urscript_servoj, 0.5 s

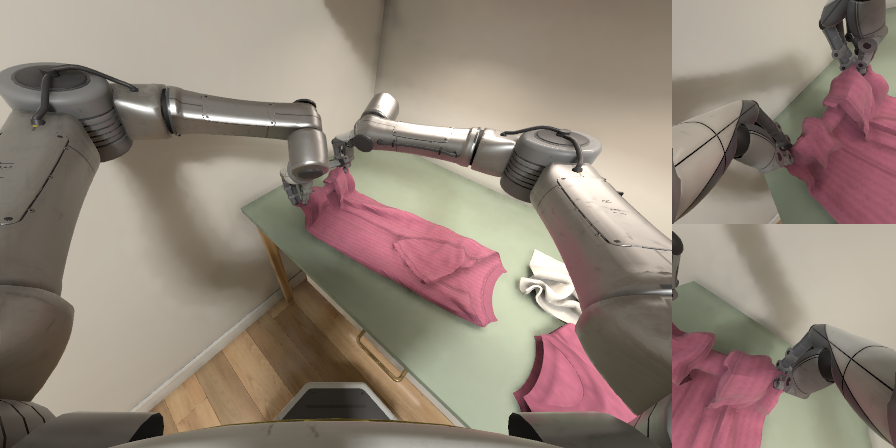R joints 78 36 -76 81 71 -48 25, 780 -24 870, 0 0 -100, 75 66 0, 0, tips 17 43 135, 27 56 136, 7 56 136, -11 51 131. L joints 90 42 -87 98 -120 88 -71, 631 96 869, 0 0 -100, -85 -52 0, 0, tips 17 -43 135, 24 -58 136, 5 -57 137, -11 -51 132. Torso joints 636. Base. Head 0 49. Camera 135 0 1331, 65 0 -76, 0 -100 0
servoj([1.3632, 0.6324, -1.3246, 1.4182, 1.2309, -0.8449, 0.4344]) # right
rq_move(255) # right
set_thumb([0.017, 0.043, 0.135]) # right
set_index([0.027, 0.056, 0.136]) # right
set_middle([0.007, 0.056, 0.136]) # right
set_ring([-0.011, 0.051, 0.131]) # right
servoj([1.5794, 0.7331, -1.5222, 1.7095, -2.0935, 1.5273, -1.2327]) # left
rq_move(255) # left
set_thumb([0.017, -0.043, 0.135]) # left
set_index([0.024, -0.058, 0.136]) # left
set_middle([0.005, -0.057, 0.137]) # left
set_ring([-0.011, -0.051, 0.132]) # left
set_torso([0.636])
set_base([0.000, 0.000, 0.0000])
set_head([-0.0002, 0.8515])

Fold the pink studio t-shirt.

servoj([1.3781, 0.7479, -1.3110, 1.5426, 1.2548, -0.8743, 0.4623]) # right
set_thumb([0.022, 0.079, 0.116]) # right
set_index([0.019, 0.033, 0.125]) # right
set_middle([0.006, 0.045, 0.130]) # right
servoj([1.6356, 0.7106, -1.4908, 1.7769, -2.0456, 1.5861, -1.2054]) # left
set_thumb([0.022, -0.080, 0.116]) # left
set_index([0.021, -0.036, 0.126]) # left
set_middle([0.005, -0.044, 0.130]) # left
set_ring([-0.011, -0.052, 0.131]) # left
set_base([0.000, 0.000, -0.0003])
set_head([-0.0026, 0.8513])
